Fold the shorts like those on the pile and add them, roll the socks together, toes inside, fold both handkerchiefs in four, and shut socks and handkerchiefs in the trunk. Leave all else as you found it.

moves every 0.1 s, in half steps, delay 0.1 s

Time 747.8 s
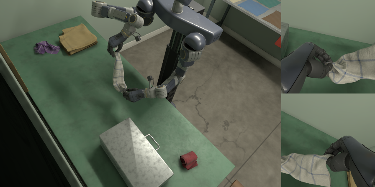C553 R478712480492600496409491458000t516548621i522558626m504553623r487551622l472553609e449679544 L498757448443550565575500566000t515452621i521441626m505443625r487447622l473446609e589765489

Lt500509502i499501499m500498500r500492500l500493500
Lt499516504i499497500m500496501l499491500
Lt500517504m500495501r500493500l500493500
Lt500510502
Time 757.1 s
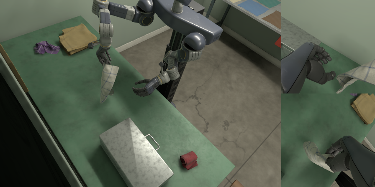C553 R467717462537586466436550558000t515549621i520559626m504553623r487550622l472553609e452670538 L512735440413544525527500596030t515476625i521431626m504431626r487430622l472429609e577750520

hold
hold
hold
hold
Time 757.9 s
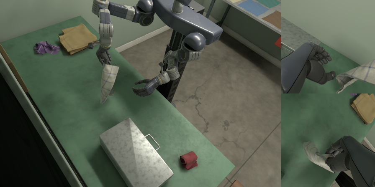C553 R467717462537587466436550559000t515549621i520559626m504553623r487550622l472553609e453670538 L512735439413544525528500596030t515476625i521431626m504431626r487430622l472429609e577750520

hold
hold
hold
hold
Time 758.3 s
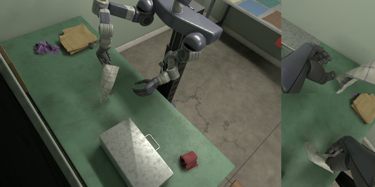C553 R467717462537587466436550559000t515549621i520559626m504553623r487550622l472553609e453670538 L512735439413544525528500596030t515476625i521431626m504431626r487430622l472429609e577750520

hold
hold
hold
hold
hold
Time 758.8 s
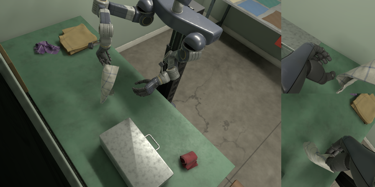C553 R467717462537587466436550559000t515549621i520559626m504553623r487550622l472553609e453670538 L512735439413544525528500596030t515476625i521431626m504431626r487430622l472429609e577750520

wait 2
R497500494500502500500 L489498498497500500500
R492500488500506500500 L476496497494500503500m500499500l500499500
R488500484500506500500 L472496496494498503500
R488500484499506501500 L472494496494498503500
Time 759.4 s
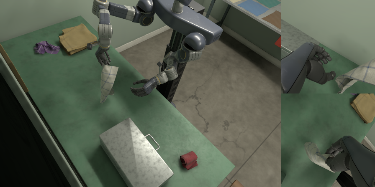C553 R465717460536586465438550560000t515549621i520559626m504553623r487550622l472553609e453671537 L508735439413543524527503596030t515476625i521431626m504431626r487430622l472428609e578751519

R491500486499506501500 L473494497494500503500
R491500486500506500500 L473494500493500505500i500499500r500499500
R491500486500506500500 L475496501492500503500
R491500486500508500500 L475496504494500503500
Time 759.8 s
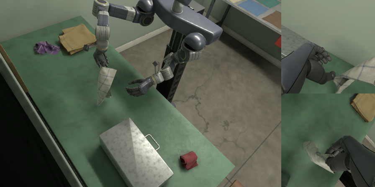C553 R462718456535586464440550563000t515549621i520559626m504553623r487550622l472553609e454671534 L501734438412542521527508596030t515476625i521430626m504430626r487430622l472428609e578752517

R491500486500508500500 L476494505494500503500
R491500486500506500500 L479494508494500503500t500501500m500499500l500499500
R492500488499504501500 L481496509493500502500
R492498488499506501500 L481494512492500503500i500499500r500499500e498490511
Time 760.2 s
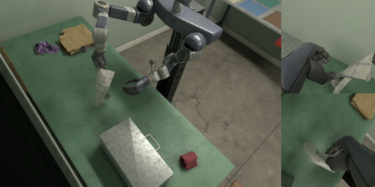C553 R460718453533586462444550566000t515549621i520559626m504553623r487550622l472553609e454672531 L496733439411542520527512595031t515476625i521430626m504430626r487429622l472427609e578752517

R492498488500506500500 L481492512493500505500t500501500e496490513
R494500489500504500500 L481494512494500503500l500499500e499492510
R492500488500504500500 L479494514494498503500e502494507
R492498488500506500500 L479494516493500505500t500501500m500499500e503494508
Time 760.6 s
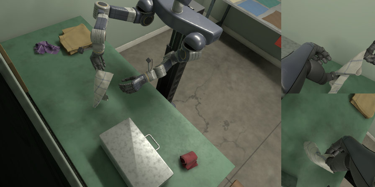C553 R458718450531586461446550568000t515549621i520559626m504553623r487550622l472553609e455672528 L491731442410541517527518595033t515477625i521429626m504429626r487428622l472427609e577750520

R494498489 L479494516492500503500e502494510
R494500489499504501500 L479492516492500503500i500499500r500499500
R494500489499506501500 L480494519494500503500
R494500492 L482494519494500503500
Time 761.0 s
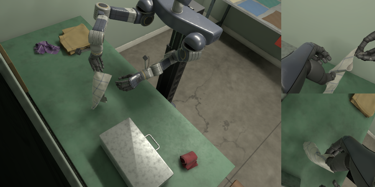C553 R456718447530586459448550569000t515549621i520559626m504553623r487550622l472553609e456672526 L486730445409539515526524594034t515478624i521428626m504428626r487428622l472426609e578749522

R498498496500502500500 L491496510e515514487
R501498499 L499498504e528536461
Le530542449
Le530540446
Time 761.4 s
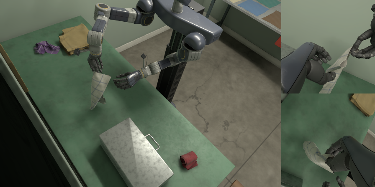C553 R455718446529586459450551570000t515549621i520559626m504553623r487550622l472553609e457672524 L484730447409539514526526593034t515478624i521428626m504428626r487427622l472426609e582751519

Le529536442
Le529534439
R500500500500502500500 L497498506499500501500t500501500l500499500e519524452
R497500494500504500500 L488494513496500502500e505508483
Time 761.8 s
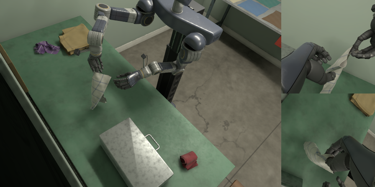C553 R455718446529586459450550570000t515549621i520559626m504553623r487550622l472553609e457672524 L484729447409539514526526593034t515478624i521428626m504428626r487427622l472426609e589759507

R494500492501504501500 L483492522493500502500e495496509
R494498492500504500500 L481492523492500503500
R497498494500504500500 L484496520494500503500
L493496510
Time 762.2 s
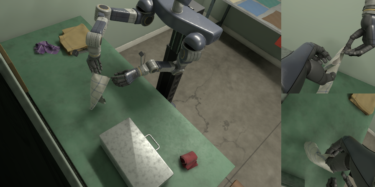C553 R453718444528586458452550572000t515549621i520559626m504553623r487550622l472553609e458672522 L479728451408538512525531592035t515478624i521428626m504428626r487427622l472425609e589759507

L502498504
hold
hold
hold
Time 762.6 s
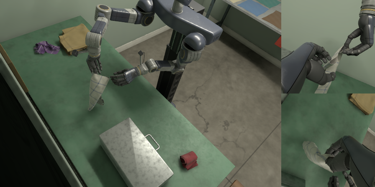C553 R453718444528587458452550572000t515549621i520559626m504553623r487550622l472553609e458672521 L479728452408537512525531592035t515478624i521428626m504428626r487427622l472425609e588758508

hold
L503500500
hold
L503500500
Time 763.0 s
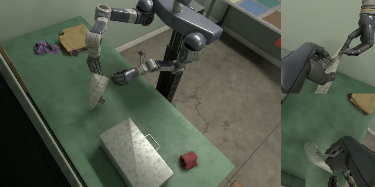C553 R453718444528587458452550572000t515549621i520559626m504553623r487550622l472553609e458672521 L479728452408538512525531592035t515478624i521428626m504428626r487427622l472425609e588758508

hold
hold
hold
hold
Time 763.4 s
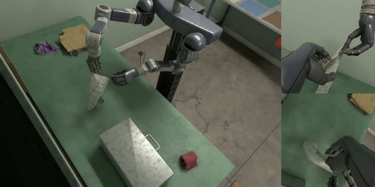C553 R453718444528587458452550572000t515549621i520559626m504553623r487550622l472553609e458672521 L479728452408538512525531592035t515478624i521428626m504428626r487427622l472425609e588758508

hold
hold
hold
hold
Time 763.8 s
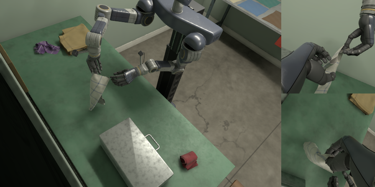C553 R453718444528587458452550572000t515549621i520559626m504553623r487550622l472553609e458672521 L479728452408538512525531592035t515478624i521428626m504428626r487427622l472425609e588758508

hold
hold
hold
hold
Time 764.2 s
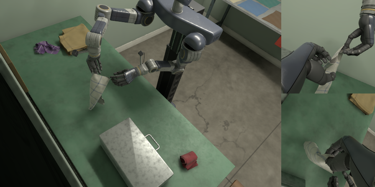C553 R453718444528587458452550572000t515549621i520559626m504553623r487550622l472553609e458672521 L479728452408538512525531592035t515478624i521428626m504428626r487427622l472425609e588758508

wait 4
L492500500
L480502498
L476502497
L477502495499500501500
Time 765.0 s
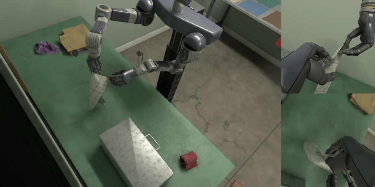C553 R453718444528587458452550572000t515549621i520559626m504553623r487550622l472553609e458672521 L476728451408538512525531592035t515478624i521428626m504428626r487427622l472425609e586758508

L480502492
L481502491
L483502489
L483502489
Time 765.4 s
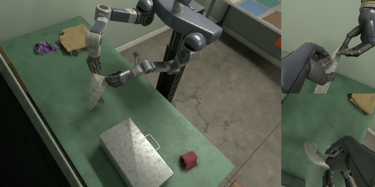C553 R453718444528587458452550572000t515549621i520559626m504553623r487550622l472553609e458672521 L471729449408537512525532591035t515478624i521428626m504428626r487427622l472425609e581758507

L482502487
L482502487
L491500492
hold
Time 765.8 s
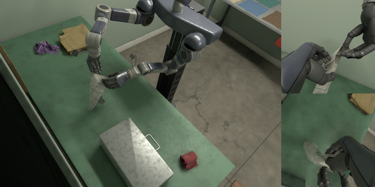C553 R453718444528587458452550572000t515549621i520559626m504553623r487550622l472553609e458672521 L466730446408537512525532591035t515478624i521428626m504428626r487427622l472425609e576758505

hold
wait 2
L501500501
hold
L500500503
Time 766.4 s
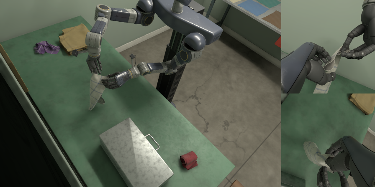C553 R453718444528587458452550572000t515549621i520559626m504553623r487550622l472553609e458672521 L466730446408537512525532591035t515478624i521428626m504428626r487427622l472425609e575758505

hold
L503500503
hold
hold
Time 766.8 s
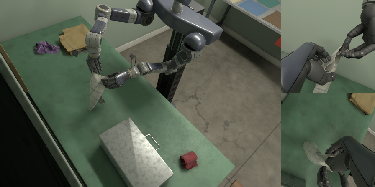C553 R453718444528587458452550572000t515549621i520559626m504553623r487550622l472553609e458672521 L466730447408537512525532591035t515478624i521428626m504428626r487427622l472425609e575758506

hold
Lt500497499i500503499m500502499r500507500l500507500
Lt501492499i500505499m500503499
Lt500495500i500505500m500505500r500504500l500504500
hold
Lt500494499i500503500m500502500r500503500l500503500
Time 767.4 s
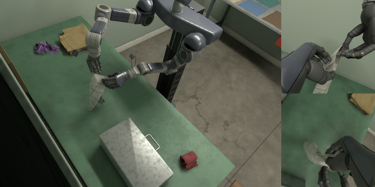C553 R453718444528587458452550572000t515549621i520559626m504553623r487550622l472553609e458672521 L466730447408537512525532591026t515473624i521432625m504431625r487434622l472432609e575758505

Lt501484496i499508498m500505498r500505500l500505500
Lt502476492i499513496m500507497r500505500
Lm500507498r500504500l501503500
L503498500t502486494i500509497m500506499r500503500l500503500
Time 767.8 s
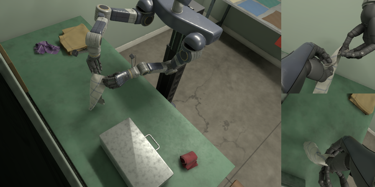C553 R453718444528587458452550572000t515549621i520559626m504553623r487550622l472553609e458672521 L466730447408537512525532591004t516458620i520441623m504437624r487438622l472436609e575758505

Lt502488494i500509497m500505499r500503500l500503500
Lt502486494i500510497m500505499r500503500l500503500
Li500511497m500505499l500503500
Lt502486494i499512496m500506498r500502500
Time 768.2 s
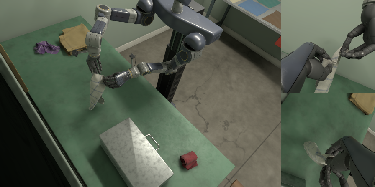C553 R453718444528587458452550572000t515549621i520559626m504553623r487550622l472553609e458672521 L466730446408537512525532591000t517455620i521441624m504441624r487442622l472440609e575758505

Lt502485494i499513496m500507498r500502500l500502500
Lt502484493i499514495r500502500l500502500
Lr500502500l500502500
Lt502483492i499516494m501507497r500503500l500503500
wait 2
Lm500508497
hold
Lt502482492
Li500517494
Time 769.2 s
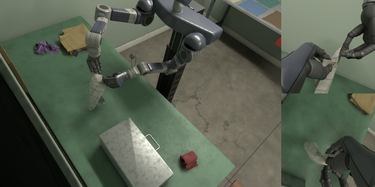C553 R453718444528587458452550572000t515549621i520559626m504553623r487550622l472553609e458672521 L466730446408537512525532591000t516455621i521440626m504443625r487447622l472445609e575758505

Lt502482491r500501500
Lt502481491m501508497l500501500
L503498500i499518493m501509497
Lr500501500
L503498500i498518493m500509496l501501500
Lt501480490r500501500
Ll500501500
R504500501 L506498503
R514500505501492501500 L519500503503504500500
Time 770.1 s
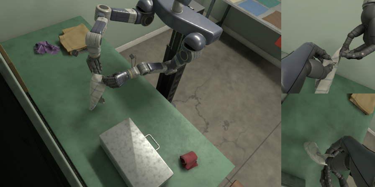C553 R453718444528587458452550572000t515549621i520559626m504553623r487550622l472553609e458672521 L466730446408537512525532591000t517455621i522441626m504443626r487449622l472447609e575758505

R527500512503482503500 L531500507506510500500
R535500513502478504500e498492509 L538498505506512503500e544528446
R533502511502480504500e499490507 L540498507506512503500e548526438
R532502513503480503500 L537500507507514501500e547520440
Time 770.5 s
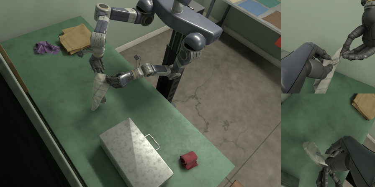C553 R458719446531588463442548566000t515549621i520559626m504553623r487550622l472553609e458672523 L473730448409536520531529591000t517455621i522441626m504443625r487449622l472447609e582762499

R530500511503478503500 L536500506507514501500
R530500511504478504500 L536500506506512500500
R530500511504480504500 L536498506506512500500
R530500511503480503500 L534498504506512503500
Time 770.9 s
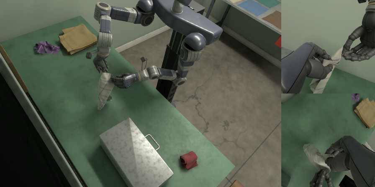C553 R465720449534590471431544557000t515549621i520559626m504553623r487550622l472553609e457670524 L480730449411534530540524589000t517455621i522441626m504443625r487449622l472447609e592765488

R527500512503480503500 L533500503506512503500
R526500510503478503500 L533502503506512500500
R527500509503478503500 L533500503506512500500
R529498507502478504500 L531498502506514500500
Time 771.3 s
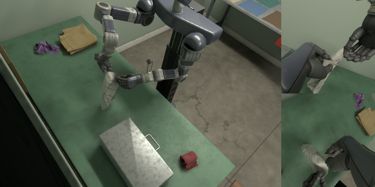C553 R471720451536591478422542547000t515549621i520559626m504553623r487550622l472553609e457670524 L487730450414532540547521586000t517455621i522441626m504443625r487449622l472447609e593764493

R529498507502478504500 L530498500506516497500
R530498509502476504500e503490500 L533498500504518496500
R530498509500476506500 L534498499504518496500
R529500510502476507500 L534496499503518494500
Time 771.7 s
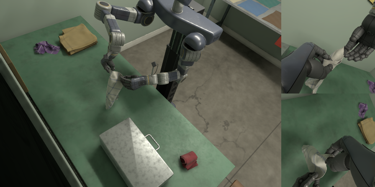C553 R477720453536592486414538533000t515549621i520559626m504553623r487550622l472553609e458669524 L494729450420532551558517580000t517455621i522441626m504444625r487449622l472447609e593764493

R527500509502476504500 L533496500503516494500
R527498506502476504500 L528496499504516496500
R526498507500476506500 L527496497504518496500
R521498506500476506500 L522496496504518496500
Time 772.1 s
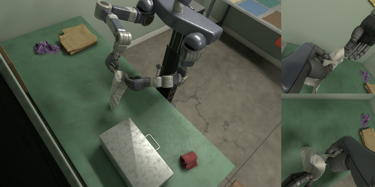C553 R482720454534594493408534517000t515549621i520559626m504553623r487550622l472553609e458668524 L501729450429533561568512572000t517455621i522441626m504444625r487449622l472447609e592765487

R517498505502476504500 L520496494503518494500
R513498504500476506500e503492503 L514494494500516494500
R507498504499476507500 L508494491498514493500
R504498504499476507500 L507494493497514492500
